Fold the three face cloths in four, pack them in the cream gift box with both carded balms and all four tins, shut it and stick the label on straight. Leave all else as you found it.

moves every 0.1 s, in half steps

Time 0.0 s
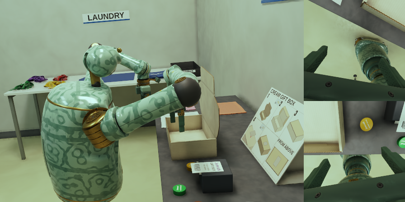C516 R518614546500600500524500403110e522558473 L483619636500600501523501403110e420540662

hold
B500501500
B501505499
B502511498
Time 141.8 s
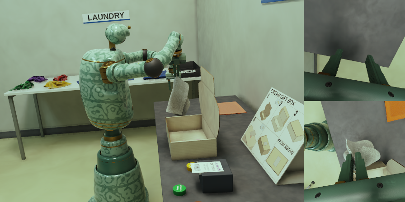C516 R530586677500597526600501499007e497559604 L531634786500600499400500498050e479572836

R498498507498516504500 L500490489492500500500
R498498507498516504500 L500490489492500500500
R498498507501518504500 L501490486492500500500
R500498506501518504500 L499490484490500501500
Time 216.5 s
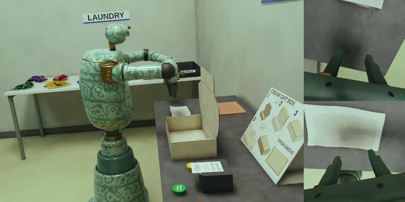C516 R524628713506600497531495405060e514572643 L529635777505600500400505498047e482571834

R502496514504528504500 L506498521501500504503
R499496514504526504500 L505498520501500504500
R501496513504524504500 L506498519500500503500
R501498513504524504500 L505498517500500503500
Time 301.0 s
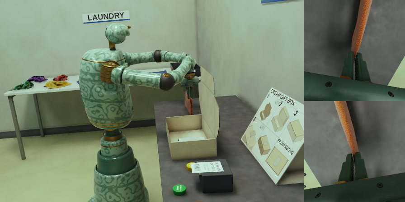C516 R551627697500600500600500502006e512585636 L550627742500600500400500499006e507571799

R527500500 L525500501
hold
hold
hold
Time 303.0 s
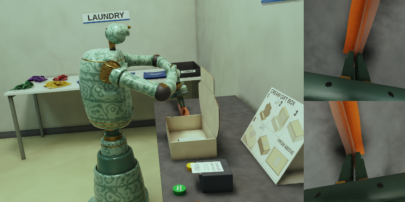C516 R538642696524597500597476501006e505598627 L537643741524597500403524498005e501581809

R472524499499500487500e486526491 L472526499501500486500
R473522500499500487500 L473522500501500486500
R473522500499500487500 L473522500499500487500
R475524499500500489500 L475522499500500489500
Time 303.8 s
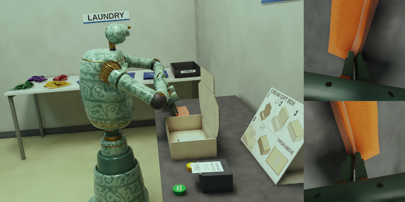C516 R527652696541591500591459501006e499607624 L526652741541591500409541498005e498589812

R480516499500500492500 L482518501502500490500
R482516498500500492500 L483518499500500492500
R483514499500500492500 L485514498500500492500
L489508500
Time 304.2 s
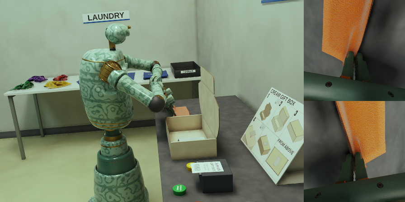C516 R524655696547588500588453501006e497611623 L523656741547588501412547498005e497593812

R496502501
hold
hold
hold
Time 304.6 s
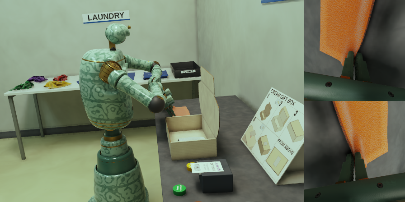C516 R523656696547588500588453501006e497611623 L522656741547588501412547499006e497594811

hold
R500498500500500500505 L500498500500500500505
R499498499500500500516 L500496500500500500516
R497496500 L497494500
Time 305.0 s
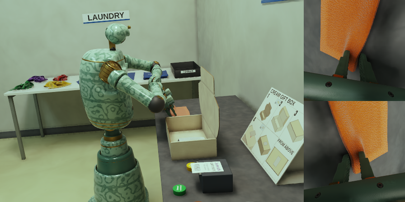C516 R523655696547588500588453501022e497611623 L522656741547588501412547499022e497593811

R497496500
hold
L500498500
hold
hold
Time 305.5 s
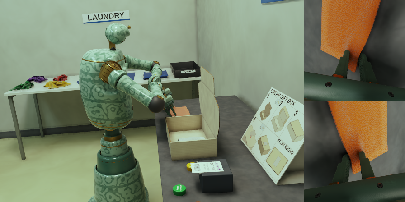C516 R523655696547588500588453501022e497611623 L522655741547588501412547499022e497593812

R485482498500500500508 L482482501500500500508
R472464499500500500513 L469466502500500500510
R476456500504506504500 L472458504500500506500
R490460504505514512504 L484462509501500513503
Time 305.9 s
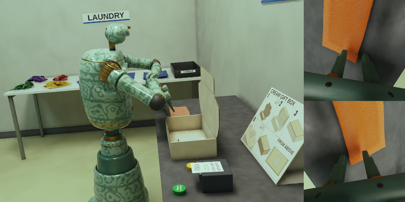C516 R519648696545589501589455498039e499609623 L517649742545589501411545498035e498590812

R501460507506520516500 L491462517499500517500
R504460510506522516506 L492462527499500520503
R505462514508522517500 L490460534499500520500
R505464517508524517505 L490462539499500520500
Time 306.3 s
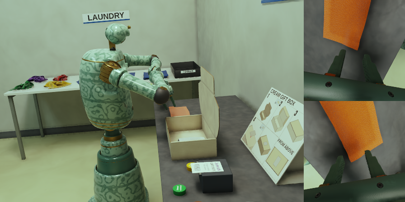C516 R520640699534594500592467481050e504601627 L515641748532595500405532498038e496582818

R505468517509524519500 L491464541501500521500
R505472517509526519500e515474516 L491466541501500521500
R505476517508530514500e513478518 L493468537501500516500
R506482516505534509503 L493470537500500508503
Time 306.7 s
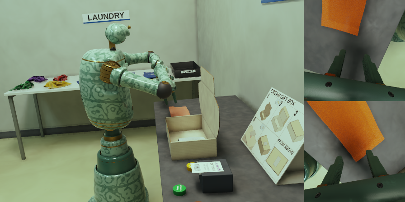C516 R521635702522597499589479460053e508594630 L514634756520598500402520499038e491575826

R506484516504536504500 L494470538500500506500
R506484516504538504500 L494470538501500507500
R506484516505540506500 L496472537500500508500
R505486517505540506503 L496472537498500507500
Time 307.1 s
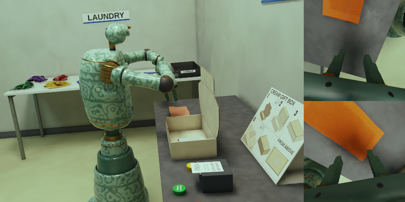C516 R523631706518598497575484436056e511588635 L513628764515599500401515498041e484571832

R504488516504538507500e509480519 L496472537500500506500
R505488517504536507500e506484519 L494474535501500507500
R506488516505536506500e506484516 L494476535501500507500
R504490516505536506500e506482516 L496478534500498506500
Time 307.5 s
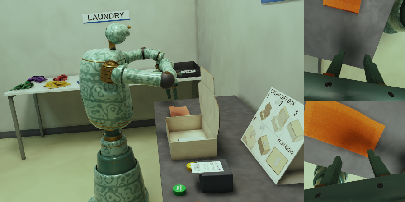C516 R524629709512599496556490418056e513583639 L512622772510599500401510498041e478568837

R502492514504536507500e505484514 L496480531500498506500
R504492516504534504504 L497482530501500507500
R502494514504532504500 L496486528
R502496514504530504500 L496488528501500504500
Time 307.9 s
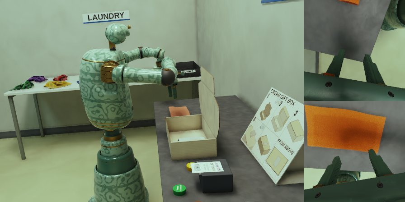C516 R524628712507600497534495406060e514580642 L512619778506600500400506498041e473567840

R502494514504528504500 L496490525500500506500
R502496514504528504500 L498492524500500506500
R501498513503526506500 L498494524501500504500
R501498510503524506503 L498494521501500504500
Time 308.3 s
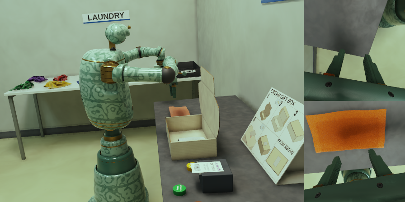C516 R525627715502600498515498401060e514578644 L511618783502600500400502498041e469566842

R501498510503524503500 L496496520
R501498510503522503500 L496498517500500503500
R498498507503514503500 L498498510500500503500
Re500506503
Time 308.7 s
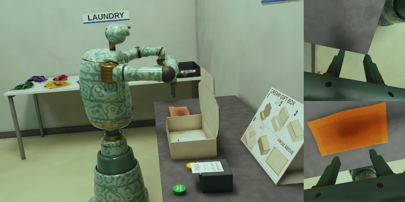C516 R525627717500600500502500400063e514576645 L511617786500600500400500498041e467566844

hold
hold
hold
L499500501
hold
